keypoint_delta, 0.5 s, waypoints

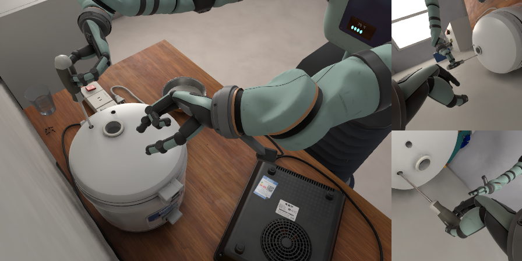R -225 384 407, -58 8 -81, 81 2 -58, 23, tips 13 20 104, 19 56 106, 4 56 105. L -66 351 248, -81 47 -36, 41 0 -91, 15, tips 13 -20 104, 13 -59 105, 5 -37 62. Camera 778, 1 80 59, 100 -1 0

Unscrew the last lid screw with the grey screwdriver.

R521492472469510545433510551t503517495i500490497m500494498 L499500500499500504503500496t500500500i500500500m500500500
